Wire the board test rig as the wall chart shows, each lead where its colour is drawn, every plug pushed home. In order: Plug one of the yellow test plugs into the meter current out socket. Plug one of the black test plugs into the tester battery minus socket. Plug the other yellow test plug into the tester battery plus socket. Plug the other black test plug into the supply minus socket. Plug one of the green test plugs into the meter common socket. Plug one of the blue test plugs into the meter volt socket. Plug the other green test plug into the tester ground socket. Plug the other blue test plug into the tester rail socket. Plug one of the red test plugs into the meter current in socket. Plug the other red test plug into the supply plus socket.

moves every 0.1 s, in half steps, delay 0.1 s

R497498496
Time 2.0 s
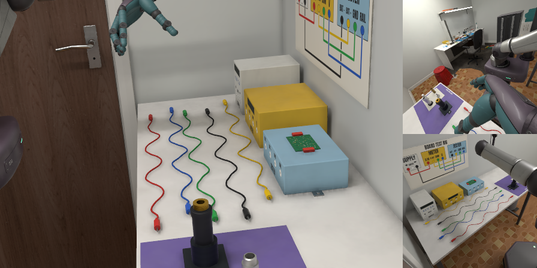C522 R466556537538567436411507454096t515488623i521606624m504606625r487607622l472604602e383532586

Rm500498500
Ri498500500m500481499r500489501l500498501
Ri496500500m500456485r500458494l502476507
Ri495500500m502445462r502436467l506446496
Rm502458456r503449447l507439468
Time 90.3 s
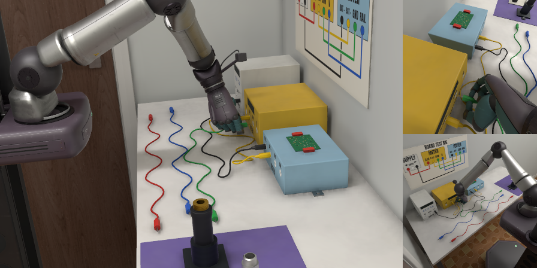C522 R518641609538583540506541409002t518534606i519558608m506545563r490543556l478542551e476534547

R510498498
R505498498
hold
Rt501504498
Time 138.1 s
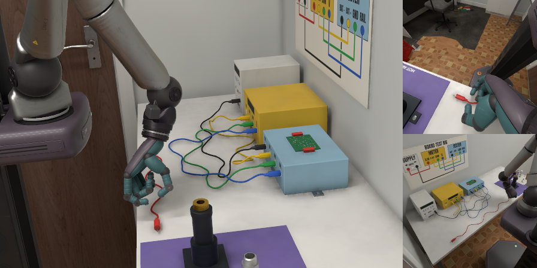C522 R464637503535585461407534490011t517528607i517566608m507543574r490540566l479539560e435510503

hold
R498506495499500506500
R500514489499500513500
R501526483499500523500
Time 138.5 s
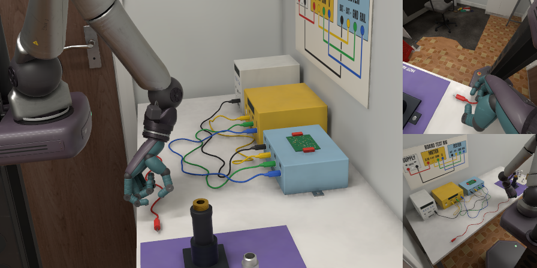C522 R464638503534586461406533491011t517528607i517566608m507543574r490540566l479539560e436511503

R501534477497500532500
R500538474496500533500
R501538477496500533500
R500534485496500529500
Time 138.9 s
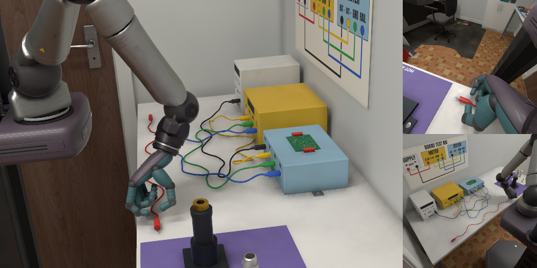C522 R464644499519590460402516490011t517528607i517566608m507543574r490540566l479539560e443519500

R499530493496500524500
R499524497497500518500
R498518499499500513500
R498510499499500506500e511520494
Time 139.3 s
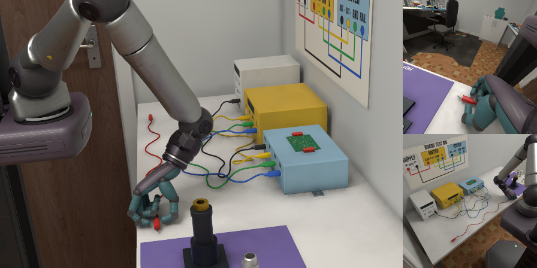C522 R464649497506591458401502490011t517528607i517566608m507543574r490540566l479539560e451528499

R497504501e502512494
hold
Rt499499500
hold
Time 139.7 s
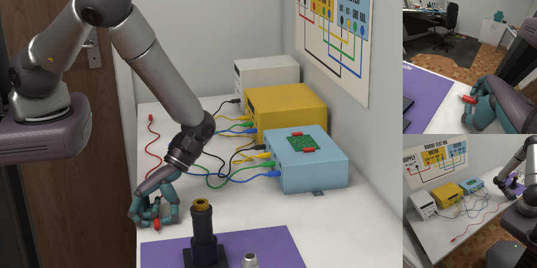C522 R464650497504591458401500490011t518528606i517566608m507543574r490540566l479539560e452530498

hold
Rt499504500i500495500
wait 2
Rt500503500i501495500
hold
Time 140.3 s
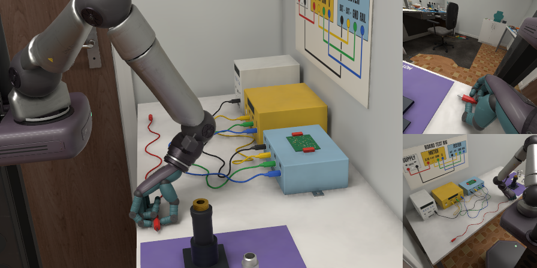C522 R464650497504591458401500490006t518531606i518562607m507543574r490540566l479539560e452530498

Rt500498501i501496501
Rt500499500i500499500
Rt500504498i500496498m500500498r500500498l500500498
Rt500509496i501494496m500500497r500500497l501500497
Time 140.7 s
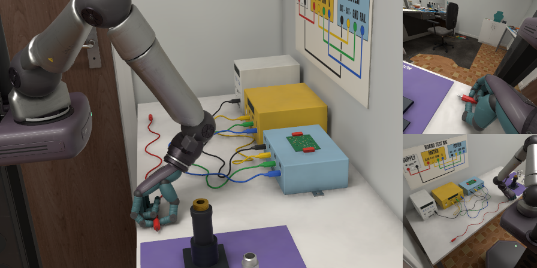C522 R464650497504591458401500490004t518532606i519558608m507543574r490540566l479539560e452530498

Ri501493496m500500497
R500494500498498499500t501509497i502491496m500500497r500500497l501501497
R498486499498496499500t500505499i501494498m500500497r500500497
R499468506494490498500m500500497l500500498
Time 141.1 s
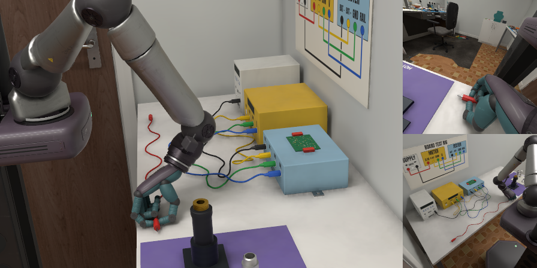C522 R464650497504591458401500490001t518534605i519557607m507543571r490540563l479540557e452530498

R502446516493482497500t500503498i500496498m500500497r500500497l500500498
R506428535490474493500t501503498m500500497l500500498
R513418560488468493500m500500497r500501497l500501498
R520418585486466492500m500500497l500501498
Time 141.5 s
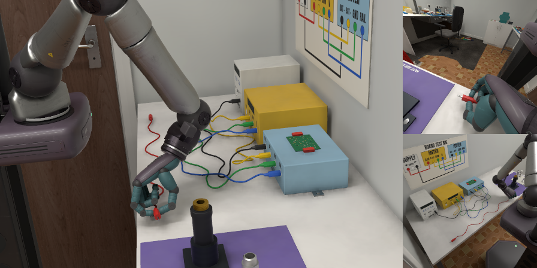C522 R464644498508589456401501483001t518534606i518558608m507544567r490540560l479540554e450523503

R523424602486464492500e507452575
R528432612487464490500m500501498r500501499l500501498e514464574
R529440619490462489500
R530448622491462490500t500504498i501494497r500501499
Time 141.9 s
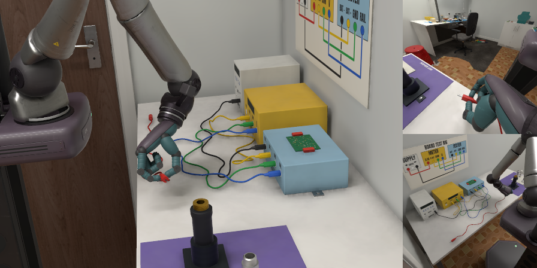C522 R469629515524584452408504461002t518534606i518558608m507544564r490541557l478541552e451514515

R528456626493462491500t500503498i501495497r499501499
R530462626495464491500t500503499i501495498
R532468627497464492500r500501499
R532474627499464493500e533510569
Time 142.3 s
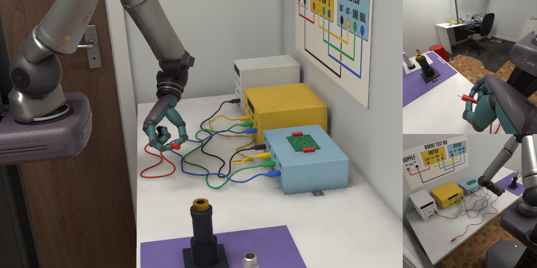C522 R475622533537581455418506444002t518534606i518558608m507545563r490542556l478542551e455511528

R531480629501464494500r500501500e534516567
R531486629502462494500e534520567
R533490630503462497500
R533496630505462498500
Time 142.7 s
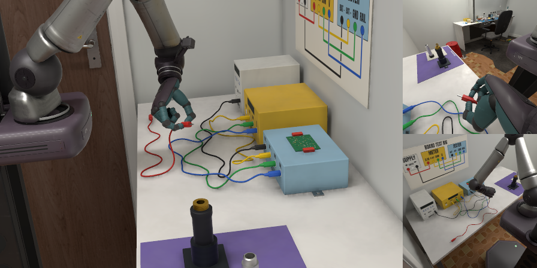C522 R482617558550579464434509426002t518534606i518558608m507545563r490543556l478542551e460513540

R534502628506462501500
R534508628506462501500
R534514628507462503500
R532520627509462504500t500504498i501495497e529544563
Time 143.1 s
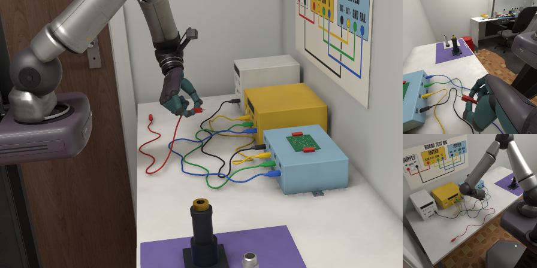C522 R488617581557580479452511413002t518534606i518558608m507545563r490543556l478542551e465517552

R531524625508462506500t500505497i501494496
R532530623509460508500t500506497i501493496
R533538621509460510500t500507497i501492496
R532546618508460512500t501508496i502491495
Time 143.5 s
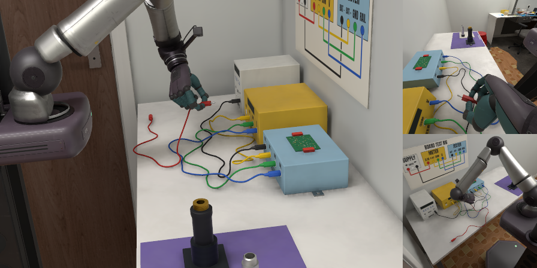C522 R494621604557582495472514405002t518534606i518558608m507545563r490543556l478542551e470525563

R531556614508460512500t501509496
R532562603507460514500i502491495
R532568586507460514500
R529562563505466513500
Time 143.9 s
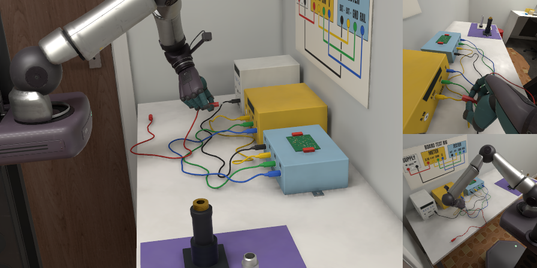C522 R499631624549586511493516402001t518534606i519557608m507545563r490543556l478542551e473535574

R525548537505474509500
R519528517502482505500
Rt501510496i501490495
R504504500502496501500t501507497i501492496
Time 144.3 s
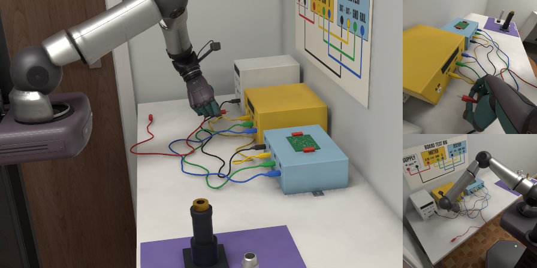C522 R503639633542589520507518402001t518534606i519557608m507545563r490543556l478542551e476542577

Rt501504498i501495498r500500499
hold
hold
Ri501494497
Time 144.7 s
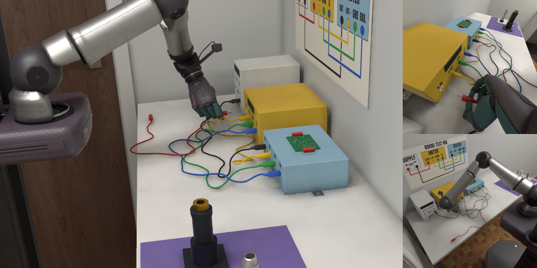C522 R504640634540589522510519402002t518534606i519558608m507545563r490543556l478542551e476542577

hold
R497498497
R498498495
hold
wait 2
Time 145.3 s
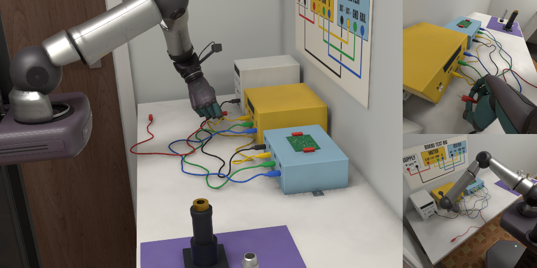C522 R504640633540589522510519402002t518534606i519557608m507545563r490543556l478542551e476542576

R511498500500502500500
R523498501
R538498503499506502500
R545500502499506502500
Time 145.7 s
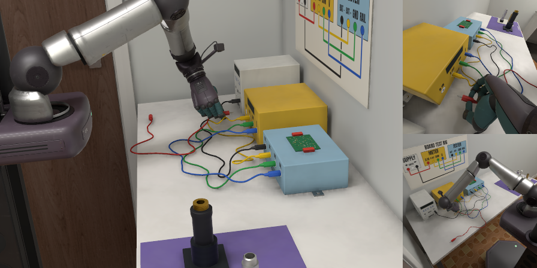C522 R506640633541589521509519402002t518534606i519557608m507545563r490543556l478542551e476542577

R545500502499506502500
R540500502500504500500t500506498i501493497
R530498502t500505498i501494497
R522498501
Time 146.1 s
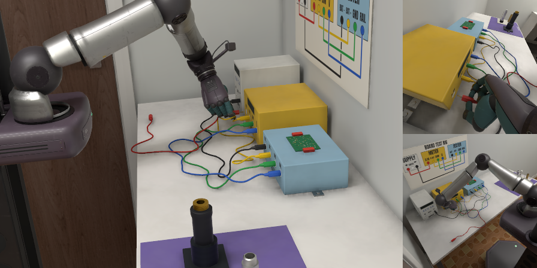C522 R513641634540590519505519402002t518534606i519557608m507545563r490543556l478542551e477545577

R513498499
R509498500
R507498499
hold
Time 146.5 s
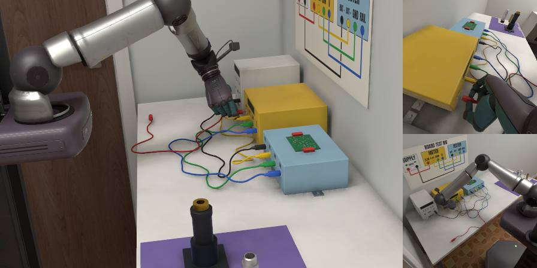C522 R516641635540589519505519402002t517534606i518557608m507545563r490543555l478542551e477546578

Rt501506497i501493496
Rt501508497i501492496
Rt502509496i502491495
Ri502490495
R506498501t503517490i504483489m500500501r500500501l501500501
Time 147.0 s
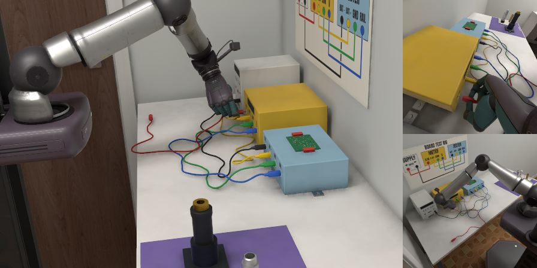C522 R517641635540589519505519402001t517534606i518557608m507545563r490543555l478542551e477546578

R515498500t505526483i506475481
R523498503t505529479i507473477l500500501
R528496506
R531496509m500500499
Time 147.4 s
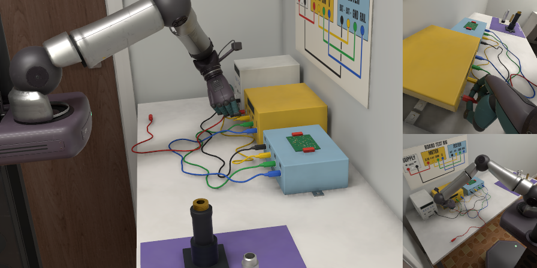C522 R518641635540590519505519402000t516536606i518557608m507545564r490543557l478542551e477547578

R537494510r500500499
R535496509l500500499
hold
R515496500
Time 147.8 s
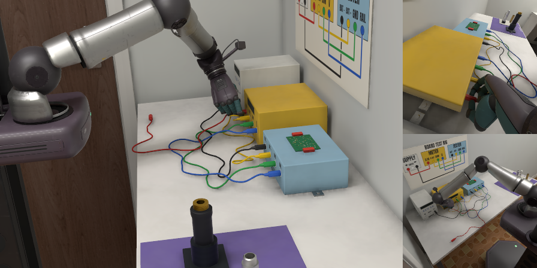C522 R521641636540590519505518402000t513539604i518561608m507545563r490543556l478542551e477548580

R500498491
R492498488e505496485
R492498488
hold
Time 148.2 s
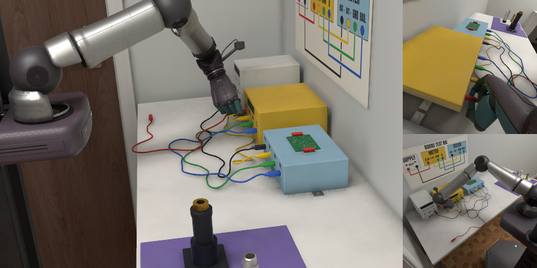C522 R520641636541589520505519402000t514539604i518560608m507545563r490543556l478542551e477548579

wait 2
R497498492500502500500t507525481i507471478
Rt506519488i505477485m500500502r500499502l501500501
Rt504504497i501493495m500499507r500498507l501498505
Rt503492501i499505499m499500508r500498506l501499506
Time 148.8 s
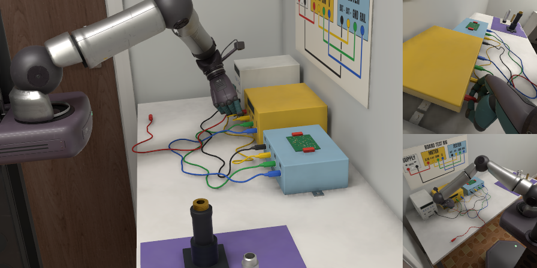C522 R520641636541589519505519402000t514538605i518559608m507544563r490543556l478542551e478548578

Rt503491501i499509499m499501507l501498507
Rt503491502i499509501m500500503r500500502
Rt501495501i499508501m500499505r500500502
Rt500499500i499507501m500500503r500500502l500500501
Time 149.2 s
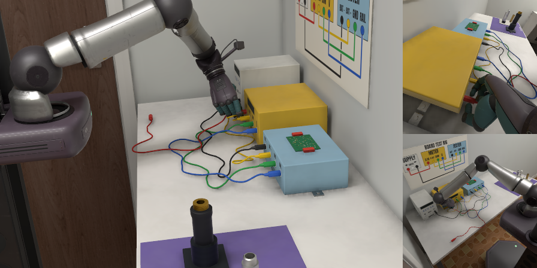C522 R520640635541589519505519402010t518528606i518563607m506544572r490541562l479539558e478548578

Ri499507501m500500502r500500502l500500501
R488502493r500500502
R478502490t500501500
R470502489i499505502
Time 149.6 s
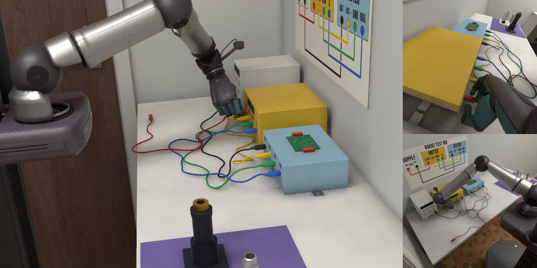C522 R520640636541589519505518402012t518527606i518566607m506544575r490540565l479539560e478548578

R467502490
R476500494i499502501
hold
Ri499500500
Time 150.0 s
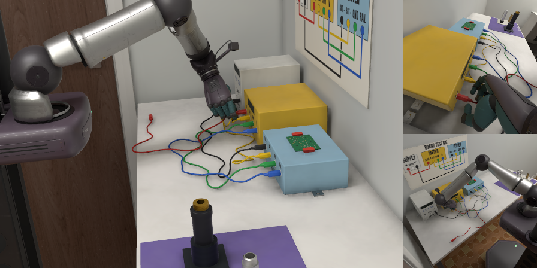C522 R516641634541589519505518402013t518528607i517569608m506544575r490540566l479539560e477546577

Ri500499500
Ri500498500
Ri500498500
R497494497i500498500
R492486494501498498500
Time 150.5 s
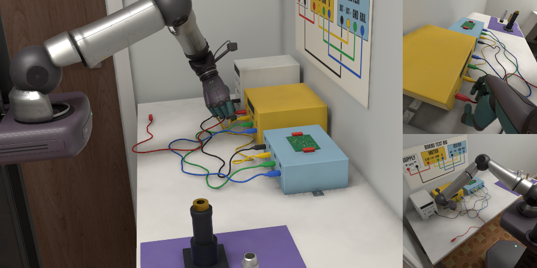C522 R515641634541589519505519402012t518528607i517567608m506544574r490540566l479539560e477546577

R485470494502492496500
R475452493503486493500
R464438497504476491500i500499499
R454432502506468487500
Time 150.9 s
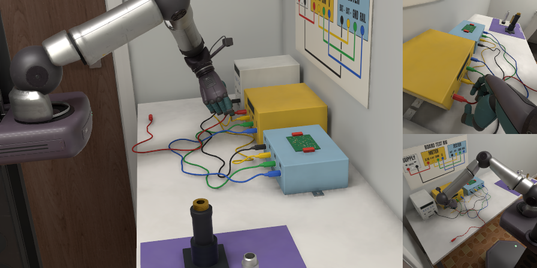C522 R512636634542588522510520403012t518528607i517567608m506544574r490540566l479539560e476542575

R446434509509462484500
R437440514510458482500
R432446516511456485500
R427452518510454487500
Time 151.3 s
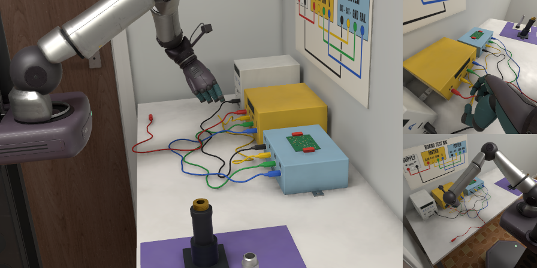C522 R503625636543583536533522408011t518528607i517566608m506544574r490540566l479539560e472531570

R421460520511452490500
R419468521509452493500e477462473
R416476523511452496500e483472475
R414484524507452499500e485478478
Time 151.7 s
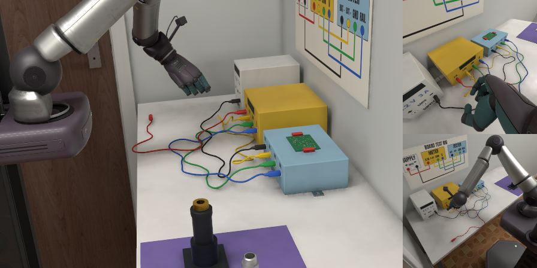C522 R490618641535578552559524423011t518528607i517566608m506544574r490540566l479539560e467522566

R414494524506452501500e490484483
R415502524503452503500
R419510521502452505500
R421516522499450506500
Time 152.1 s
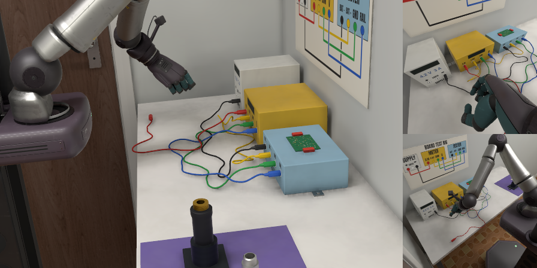C522 R477617645521576561575527440011t518528607i517566608m506544574r490540566l479539560e465519563

R424524519497450507500
R428530519494452508500
R433538519492452509500
R438542517490452509500
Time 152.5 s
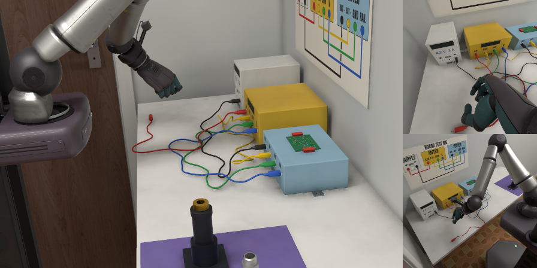C522 R462622649498578562589530466011t518528607i517566608m506544574r490540566l479539560e466519562

R445548516488452508500e521532516
R452550514486454507500e523534518
R461550516485454504500e519534521
R469546515485456504500
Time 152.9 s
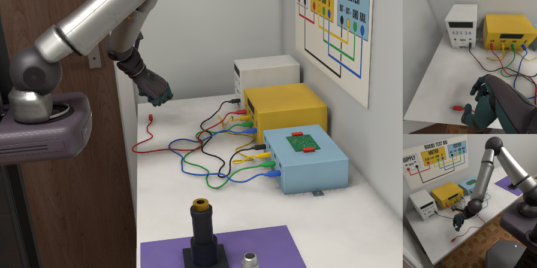C522 R452630652478582553594532489011t518528607i517566608m506544574r490540566l479539560e469524565

R479538513488462503500
R485526509490470502500
R491516505495480502500
hold
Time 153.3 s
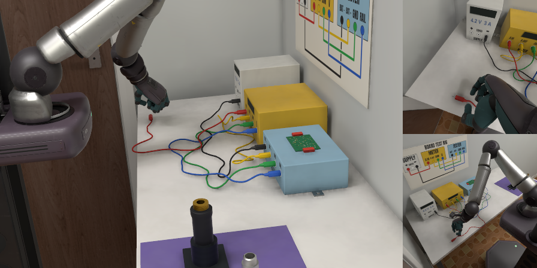C522 R448636654467585542594534506011t518528607i517566608m506544574r490540566l479539560e471528568

hold
hold
hold
R498506504499500493500
R498514510500500485500
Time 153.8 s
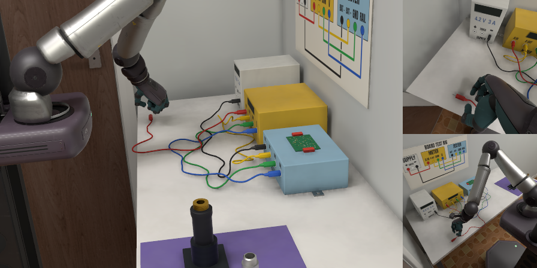C522 R448637654465585539593534510011t518528607i517566608m506544574r490540566l479539560e471529568

R497526518501500477500
R496534524505502469500
R496538524504502467500
R495536522504502467500
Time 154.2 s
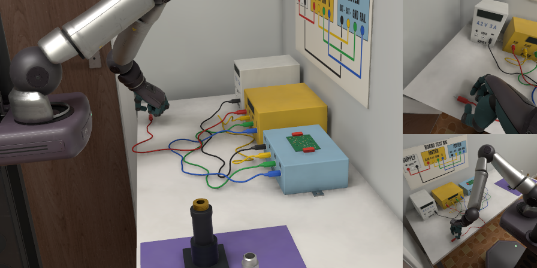C522 R448641657474588539597524510011t518528606i517566608m506544574r490540566l479539560e471532576

R496532514504500471500
R495528507504500476500
R497522501503500482500
R496516498502500486500
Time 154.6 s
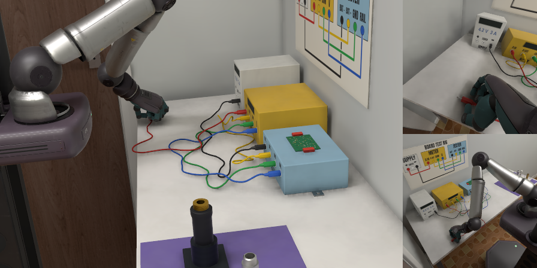C522 R448648660491591542599505510011t518528606i517566608m506544574r490540566l479539560e469539588

R498510499
hold
hold
hold
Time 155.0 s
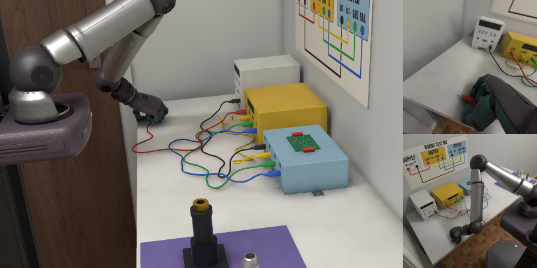C522 R448650660496591542600500510011t518528606i517566607m506544574r490540566l479539560e469541592

R499500497t500504500i501495500
hold
hold
Rt499503500i500495500
hold
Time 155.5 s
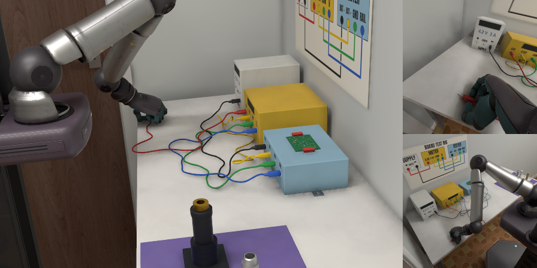C522 R448650660496591542600500510006t518531606i518562607m506544574r490540566l479539560e468541592

Rt499498500i500496500
Rt500499499i500499499
Rt500504498i501496498m500500497r500500498l500500498
Rt501509496i501493496r500500497
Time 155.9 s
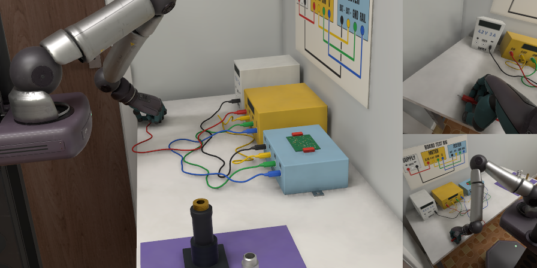C522 R449650660496591542600500510004t518531606i518558608m506544574r490540566l479539560e468541592

Rt501509496m500500497l501500497
R498494499502502501500t500506498i501494498m500500497r500500497l501501497
R498488499504508502500t500502500i501496499m500500497r500500497
R499474497507516503500m500500497l500500498
